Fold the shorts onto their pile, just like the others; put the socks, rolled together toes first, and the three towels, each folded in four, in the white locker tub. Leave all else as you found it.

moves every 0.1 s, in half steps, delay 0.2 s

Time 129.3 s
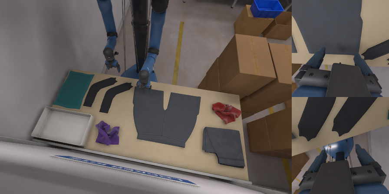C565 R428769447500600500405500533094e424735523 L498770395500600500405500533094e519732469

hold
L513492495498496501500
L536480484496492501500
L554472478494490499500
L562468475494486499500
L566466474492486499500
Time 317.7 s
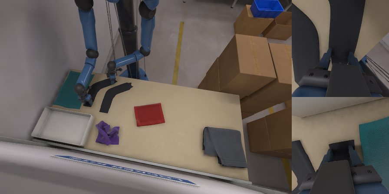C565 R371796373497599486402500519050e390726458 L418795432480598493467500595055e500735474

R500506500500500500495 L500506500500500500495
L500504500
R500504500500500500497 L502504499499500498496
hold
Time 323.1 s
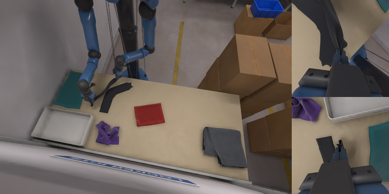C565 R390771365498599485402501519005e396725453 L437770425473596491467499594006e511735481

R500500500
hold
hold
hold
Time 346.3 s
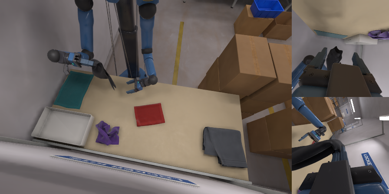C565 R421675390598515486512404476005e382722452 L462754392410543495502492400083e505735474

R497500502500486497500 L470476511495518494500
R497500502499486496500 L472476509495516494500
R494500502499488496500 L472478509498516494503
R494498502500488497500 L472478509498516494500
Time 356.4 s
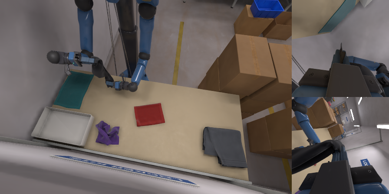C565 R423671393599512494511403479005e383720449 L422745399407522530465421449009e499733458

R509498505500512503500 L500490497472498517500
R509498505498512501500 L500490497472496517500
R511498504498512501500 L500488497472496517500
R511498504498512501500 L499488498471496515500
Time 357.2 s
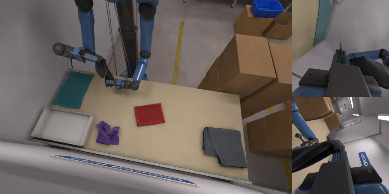C565 R428670395596515476510403479005e386724455 L422741398402508519490401488009e501734463

R508498504501508502500 L500490497469496512500
R507498502498508501500 L500490497467496510500
R506498501498506501500 L500490497466496509500
R504500502498504501500 L502490499466498509500
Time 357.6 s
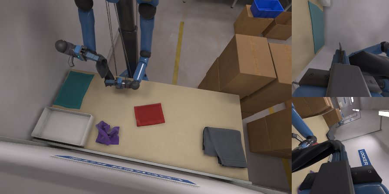C565 R430670395594517469510403478005e387726457 L422739397401503514500401515009e502735466

R504500502500504500500 L500490500466498509500
R503498500500504500500 L499490498465498507500
R502498499 L502492499465498504500
L502492499465498504500
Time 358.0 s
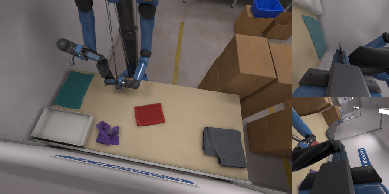C565 R431670396593517466510403478005e388726458 L422737396401500512505408538009e502735466

L502492499462500504500
R500498500 L500490500462500504500
R502498499 L499490498467500503500
L500496500480500503500
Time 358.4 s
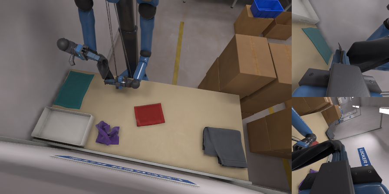C565 R431670395592517466510403478005e388726458 L423735396401500511507422562009e502735467

R500498500
hold
L500498500
hold
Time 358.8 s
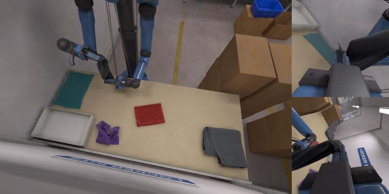C565 R431669395592517466510403478005e388726458 L423734396401499511509431571009e502735467

hold
L500500500
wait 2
R502498499 L500496500483500501500
R504498499 L502492499467500503500
R504498499 L502490499462500504500
R504498499 L502490499462500504500
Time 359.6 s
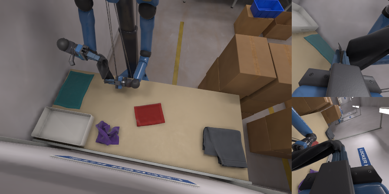C565 R431669395592517466510403478005e388726457 L423734396401500511509437577009e502735466

R504496499 L500492500465500504500
R504496499 L500492500465500504500
R504498499 L500490500462500504500
R503498498 L502490499462500504500
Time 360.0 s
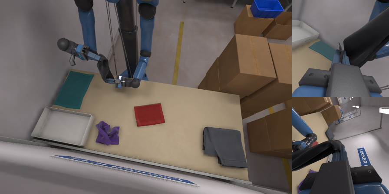C565 R432669395592517466510403478005e389726457 L423732396401500511511464593009e502735466

R503498498 L502492499465500504500
R506498498 L500492497465500504500
R506496498 L500490497462500504500
R504496499 L500490500462500504500
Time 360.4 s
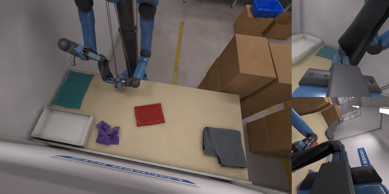C565 R433669394592517466510403478005e389725456 L423730395401500511511488599009e502735466

R504498499 L500492500465500504500
R504498499 L500492500465500504500
R504496499 L502490499465500504500
R504496499 L502492499465500504500
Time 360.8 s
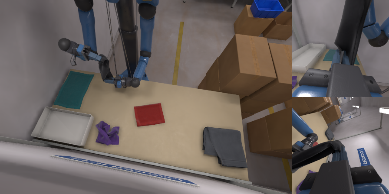C565 R434668394592517466510403478005e389725456 L423728395401500511511517598009e502735465

L502492499465500504500
R502498499 L500492500465500504500
L500492500465500504500
R500498500 L500490500467500503500
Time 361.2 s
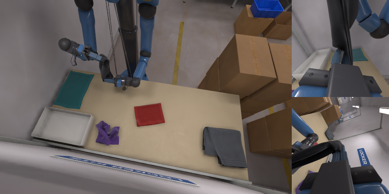C565 R435668393592517466510403478005e390725455 L423726395401499511510543590009e502735465

R499498498 L502490499467500503500
L500492497467500503500
R502498499 L499494498467500503500
L500492500465500504500
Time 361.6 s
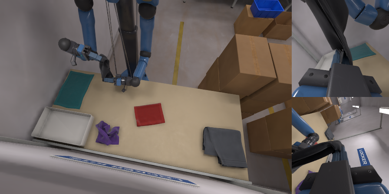C565 R435667393592517466510403478005e390725455 L424724394401500512509565576009e502735464

R500498500 L502492499468500505500
R500496500 L502492499468500505500
L500492500467500503500
R502498499 L500492500467500503500
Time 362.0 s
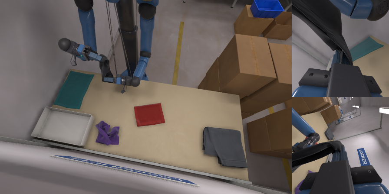C565 R435667393592517466510403478005e390725455 L424723394401500512506582557009e501734464

L500492500468500505500
R499498498 L502492499470500503500
R499498498 L502494499470500503500
R502498499 L500494500470500503500
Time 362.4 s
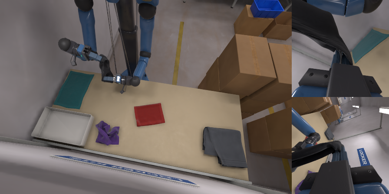C565 R435667393592517466510403478005e390724454 L424721394401500512504594535009e501734463

L500492500470500503500
R500498500 L502492499470500503500
R500498500 L502492499471500505500
R500498500 L500494500472500504500
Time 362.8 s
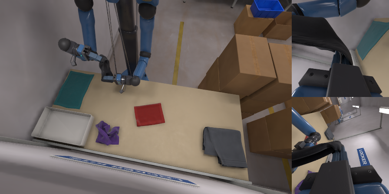C565 R435667392592517466510403478005e390724454 L424720393401500512501599512009e501734463

L500496500484500502500
R500498500 L500498500496500501500
hold
hold
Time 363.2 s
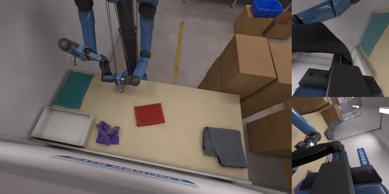C565 R435667392592517466510403478005e390724454 L424719393401500512499600497009e501734463

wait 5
R499504476509502495500
R496508450517504492500
R495512438521504491500
R495516438525506490500
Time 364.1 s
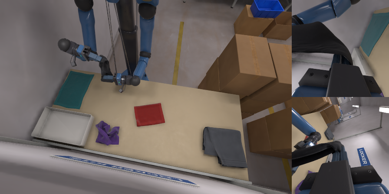C565 R435667390592517466509403475005e390724453 L424718393401500512499600497009e501734462

R493522439528506491500
R493526442527506489500
R493532442527506489500
R494536444530506489500
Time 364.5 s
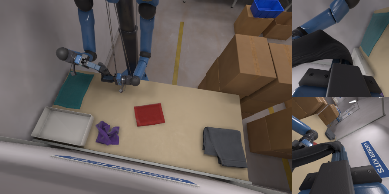C565 R434671376592517466501409458005e389721448 L424719393401500512499600497009e501734462

R494542447530508489500
R494548447530508489500
R495552451531506488500
R495556455534506489500
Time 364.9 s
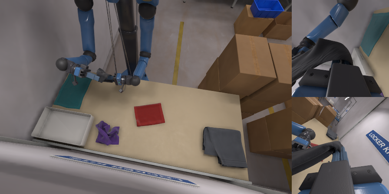C565 R432679363592517466492421439005e389719445 L424719393401500512499600497009e501734462

R495562461534508489500
R494566467531508488500
R496570472531508488500
R498570478534508489500
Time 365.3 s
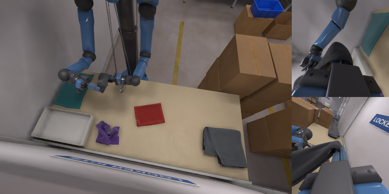C565 R431692353593517466482440422005e389718444 L424719393401500512499600497009e501734462

R499572486534506489500
R498574491534506489500
R500574500534508489500
R502574506534508489500
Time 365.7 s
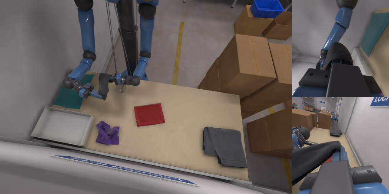C565 R431708348592517466473464411005e390718444 L424719393401500512499600497009e501734462

R503572513534506489500
R502570522534506489500
R502568529534508489500
R503562533533506487500
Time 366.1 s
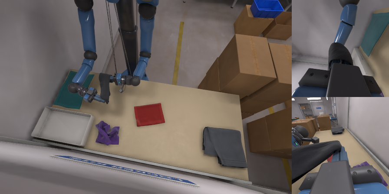C565 R431725349592517466467491406005e390721448 L424719393401500512499600497009e501734462

R504558538533506487500
R506554543534506489500
R506548546531506488500
R505544549531506488500
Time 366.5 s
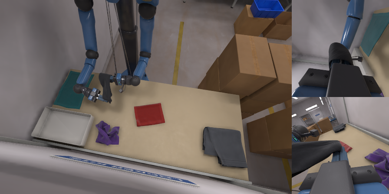C565 R431739356592517465462519409005e391725455 L424719393401500512499600497009e501734462

R506536553530506489500
R506530556530504489500
R506526556530504489500
R508520555530506489500
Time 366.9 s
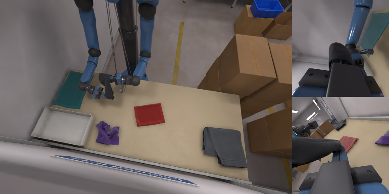C565 R433749367592517465461543419005e393730466 L424719393401500512499600497009e501734462

R508514555529506488500
R508510555529504488500
R506504553527504489500
R505500552527504489500
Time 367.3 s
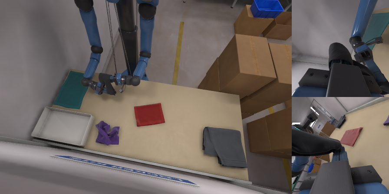C565 R434754380592517465462564433005e395733478 L424719393401500512499600497009e501734462

R505496549527504489500
R506492546525504490500
R505490545524504492500
R505488542524504492500
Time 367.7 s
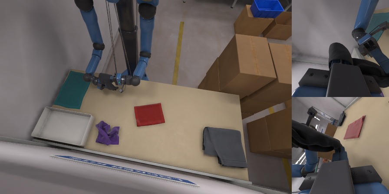C565 R436754391592517465466579449005e397735490 L424719393401500512499600497009e501734462

R505484539524504492500
R504484535521504491500
R503490520513502495500
hold
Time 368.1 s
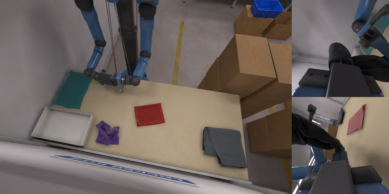C565 R437751401592518465470589466005e399735499 L424719393401500512499600497009e501734462

R500500500
hold
hold
hold
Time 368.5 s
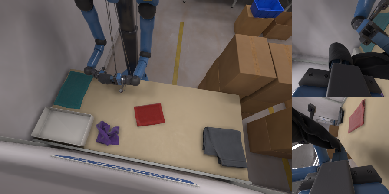C565 R437750403592517465472592472005e400735502 L424719393401500512499600497009e501734463

hold
R501490514509502495500
R502480529519502492500
R502476532523504490500
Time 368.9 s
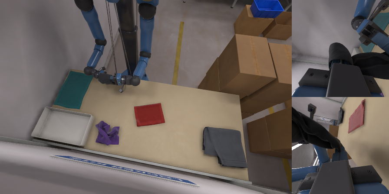C565 R437750404592517465472592473005e400735502 L424719393401500512499600497009e501734463

R503474530524504489500
R502470529527504489500
R502468529527502489500
R503466526527502489500
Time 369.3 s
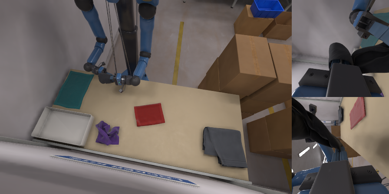C565 R438744411592517466479597491005e401735508 L424719393401500512499600497009e501734462

R502464522527504489500
R500462520529504488500
R501460517530504487500
R501458514531504488500
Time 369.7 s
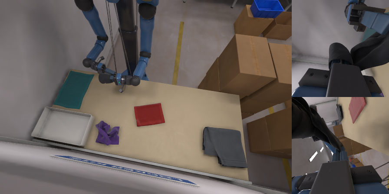C565 R438735416593516466489598515005e403734513 L424719393401500512499600497009e501734463

R500456510531504488500
R499456506531504488500
R500456503533504487500
R499456498533504487500
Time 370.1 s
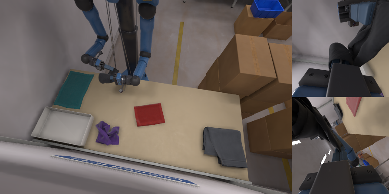C565 R438727419593515467497594535005e403734514 L424719393401500512499600497009e501734463

R499456496533504487500
R498458491535504486500
R497460487535504486500
R498460484533504487500
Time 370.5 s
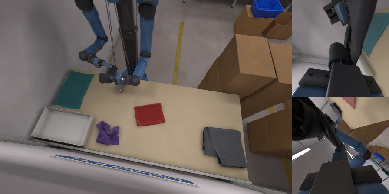C565 R438717418593515467507581558005e403734511 L424719393401500512499600497009e501734463

R495462481533506487500
R496466478535506486500
R496468475535504486500
R496470472533504487500
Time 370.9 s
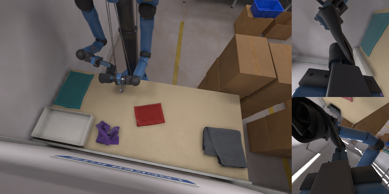C565 R437709414593514467517563576005e401735504 L424718393401499512499600497009e501734463

R496474472533504487500
R495478471533504487500
R495482468533504487500
R495484468533504487500
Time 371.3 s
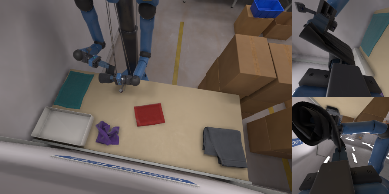C565 R436704408594514468525539589005e398735495 L424718393401499512499600497009e501734463

R497486470530504487500
R495490471530504487500
R495494471530502487500
R495498471529502488500
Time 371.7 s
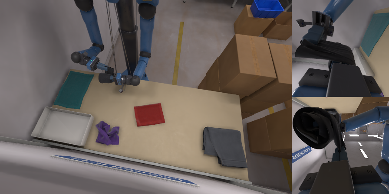C565 R435701401594513469530513595005e396735486 L424718393401499512499600497009e501734462

R496500472528504491500
R495502474528504491500
R496502475527504489500
R497504477525504490500
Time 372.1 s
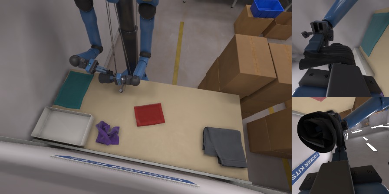C565 R434701394595512470532489594005e395734480 L424718393401499512499600497009e501734462

R496506478525504490500
R497506480523504490500
R497506480523504490500 L499504506497500500500
R495508481523504490500 L499504506
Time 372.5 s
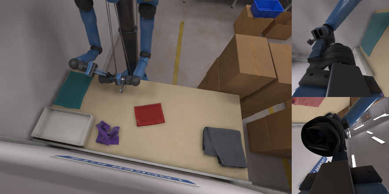C565 R433703390595512471532467589005e394733476 L424718393401499511499600497009e501734462

R496506482519506492500
R497502487512504496500
R498500491
R498498494497504500500
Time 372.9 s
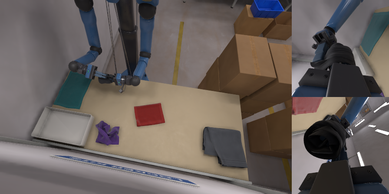C565 R433705387595511471530451582005e393732474 L424718392401500511499600497009e501734462

hold
hold
hold
hold
